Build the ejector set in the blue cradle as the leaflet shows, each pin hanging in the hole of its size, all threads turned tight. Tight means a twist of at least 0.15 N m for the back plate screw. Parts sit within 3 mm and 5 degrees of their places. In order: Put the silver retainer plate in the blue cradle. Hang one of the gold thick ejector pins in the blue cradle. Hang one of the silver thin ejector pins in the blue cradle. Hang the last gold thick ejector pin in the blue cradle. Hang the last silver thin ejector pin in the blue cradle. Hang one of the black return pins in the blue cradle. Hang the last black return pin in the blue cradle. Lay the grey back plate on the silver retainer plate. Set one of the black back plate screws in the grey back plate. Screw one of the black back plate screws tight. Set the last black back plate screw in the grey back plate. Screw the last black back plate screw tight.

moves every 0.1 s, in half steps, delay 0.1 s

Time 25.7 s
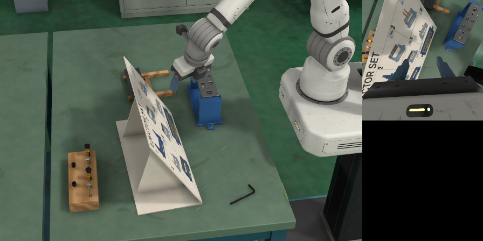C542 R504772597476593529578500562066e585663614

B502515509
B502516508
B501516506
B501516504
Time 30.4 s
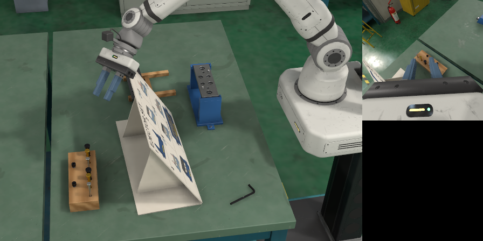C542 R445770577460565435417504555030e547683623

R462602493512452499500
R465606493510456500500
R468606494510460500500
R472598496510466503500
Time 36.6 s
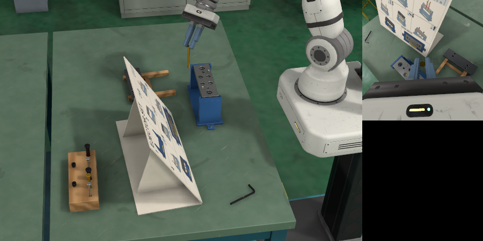C542 R510783662462574445418500557013e578669657

R546532496
R523524498502502499500
R507514500
hold
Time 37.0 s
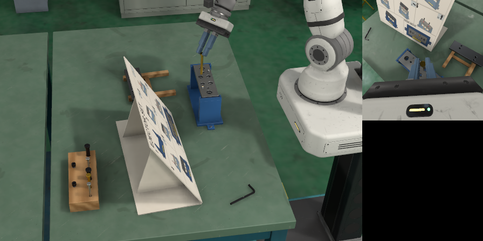C542 R519789661459575447421500561013e581668658

hold
hold
hold
R500500500
R500500500498502501500
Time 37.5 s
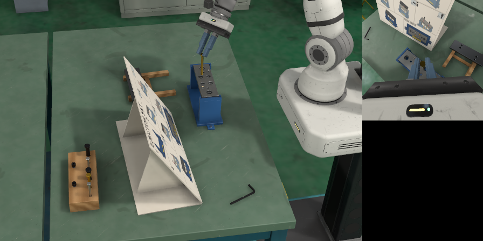C542 R519789661459575447421500561013e581668658

R498502501
hold
hold
hold
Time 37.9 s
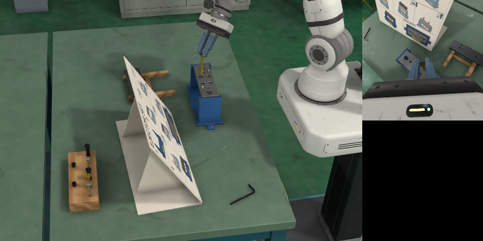C542 R519790661459574447421500562013e581668658

R498506501
R498512504
R498516504
R498516504
R498520501
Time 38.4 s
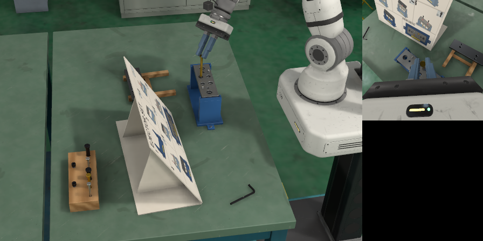C542 R518792662459574447421500562013e579669660

R500524500
R500536500
R500550500
R500558500
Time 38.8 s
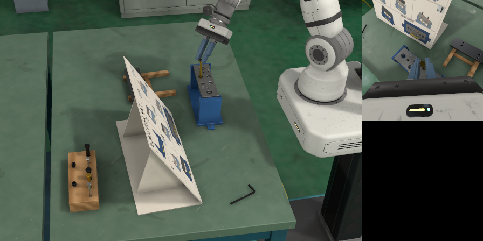C542 R518797662459574447421500562013e576672663

R500558500
R500548500
R500532500
R500516500
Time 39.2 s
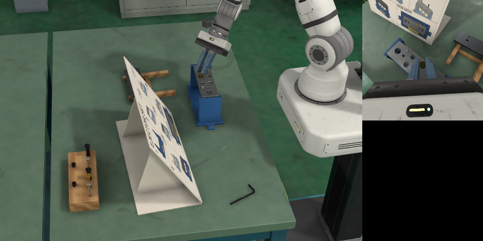C542 R518809662459574447421500562013e568679670

hold
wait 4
R500498500
hold
hold
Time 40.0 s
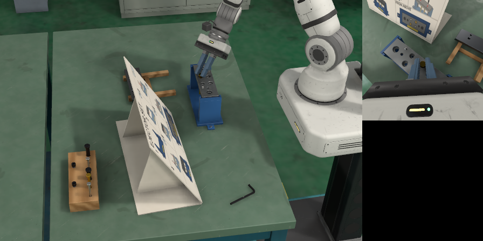C542 R518811662459574447421500562013e567680671

hold
R500500500500500500510
R500500500500500500506
hold
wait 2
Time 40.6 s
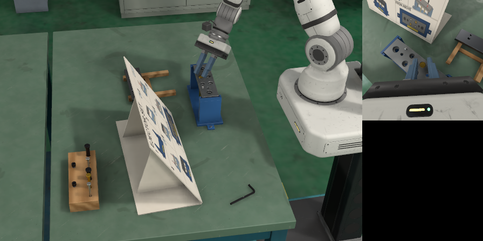C542 R518811662459574447421500562019e567680671

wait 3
R500488500
R499474498
R490454490500498500500
R479438478500494500500
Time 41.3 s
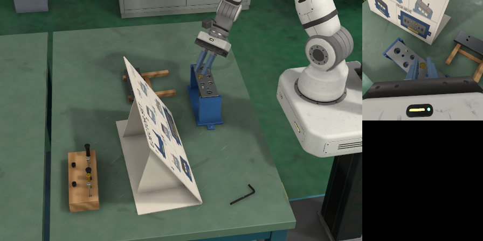C542 R518808662459574447421500562019e569678670

R462428461500490500500
R448426446500488500509
R441428439500486500500
R437432437500486500500
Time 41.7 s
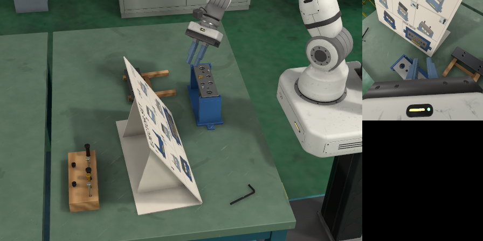C542 R509793653463575445417500556022e573671658

R437434437498486501500
R435436436497486500500
R435436436498486501500
R435436436498486501500
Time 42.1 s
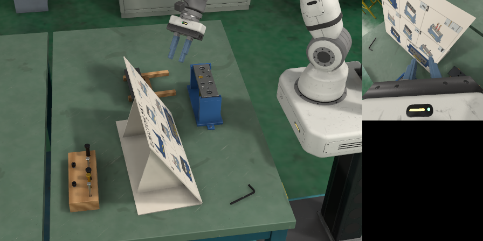C542 R496779639469574441412501547028e573668648

R435438436498486501500
R433442435500484500500
R432446431500484500500
R431450429498484501500
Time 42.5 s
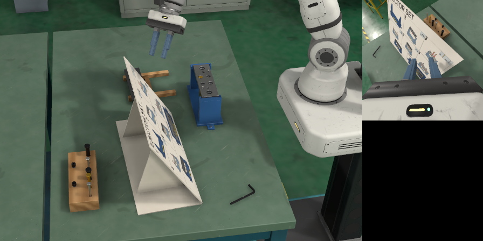C542 R482766626476575438407500537028e570669642

R431460427498484501500
R427472425498484501500
R426490420498484501500
R428506419498484501500
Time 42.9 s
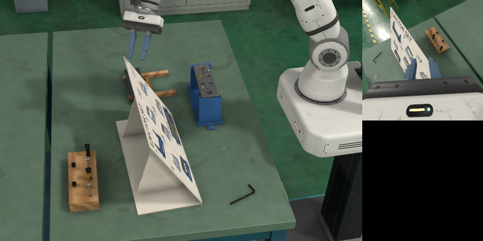C542 R467759610483574435403500526028e561673637

R432526421498486501500
R437544425498486501500
R442560428498488501500
R447570432498488501500
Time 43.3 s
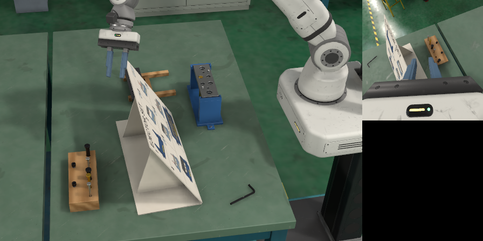C542 R453765593490574433401501515028e546684632

R453578436498490501500
R456582440498490501500
R459586444498490501500
R460588445498490501500
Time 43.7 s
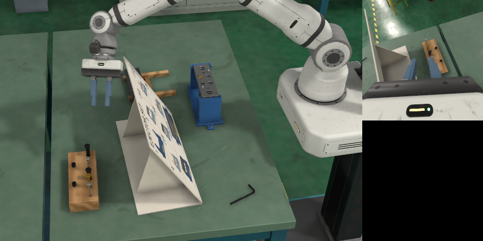C542 R443781580496573432400501507028e533699626

R461592447500492500500
R464592452501494502500
R472588461500494503500
R479576471498496501500
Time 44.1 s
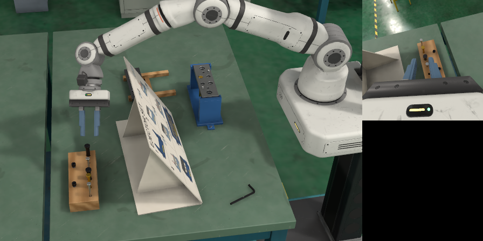C542 R436800569500574432400501500028e522718620

R488556484
R495536494
R500516500
hold
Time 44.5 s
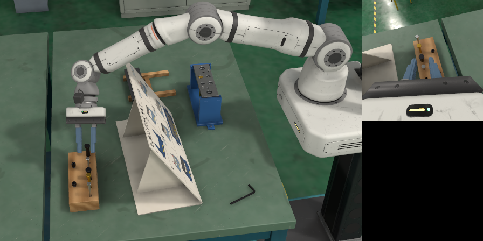C542 R433811566501573432400501499028e518731617

hold
hold
R500508500500498500492
R500516500
R500524500500500500500
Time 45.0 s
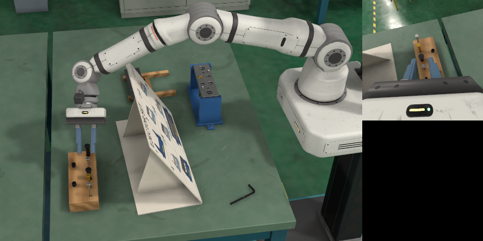C542 R433812566501573432400500499028e517732617

R500524500
R501522502
R500518500
R500512500
